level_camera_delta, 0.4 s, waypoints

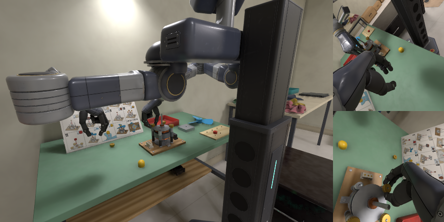R -80 277 771, 9 99 8, -97 11 -23, 14, tips 8 30 123, 24 58 125, 6 60 124, -10 40 62, -21 40 56. L -286 235 575, -1 100 0, -96 0 -28, 26, tips 15 -26 124, 24 -68 125, 6 -68 125, -10 -40 66, -22 -39 59. Base. Camera 388, 0 26 97, 100 2 0

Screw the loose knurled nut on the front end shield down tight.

R499499501500560500486t515541479i496478489m500483491r500501495l500501497 L500500500500500500501t500500500i500499500m500500500r500500500l500500500 B500500500
